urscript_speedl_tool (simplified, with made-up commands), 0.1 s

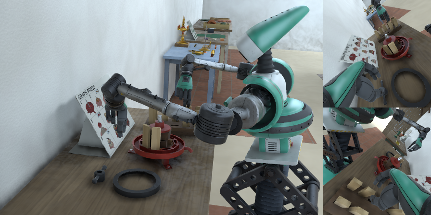R 148 538 1686, 0 100 1, -13 1 -99, 30, tips 15 24 124, 23 70 126, 6 69 125, -10 40 66, -21 39 60. L -123 484 1162, 0 100 1, 3 1 -100, 28, tips 15 -25 124, 23 -69 125, 6 -68 125, -10 -40 67, -22 -39 60. Base. Camera 697, 1 32 95, 100 -4 0

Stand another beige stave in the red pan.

right: speedl(in_tool([0.005, 0.011, 0.066, 0.00, 0.00, 0.00]), a=5)
right: rq_move(174)
right: set_thumb([0.000, 0.000, 0.000])
right: set_index([0.000, 0.000, 0.000])
right: set_middle([0.000, 0.000, 0.000])
right: set_ring([0.000, 0.000, 0.000])
right: set_little([0.000, 0.000, 0.000])
left: speedl(in_tool([0.000, 0.000, 0.000, 0.00, 0.00, 0.00]), a=5)
left: rq_move(180)
left: set_thumb([0.000, 0.000, 0.000])
left: set_index([0.000, 0.000, 0.000])
left: set_middle([0.000, 0.000, 0.000])
left: set_ring([0.000, 0.000, 0.000])
left: set_little([0.000, 0.000, 0.000])
set_base([0.000, 0.000, 0.00])
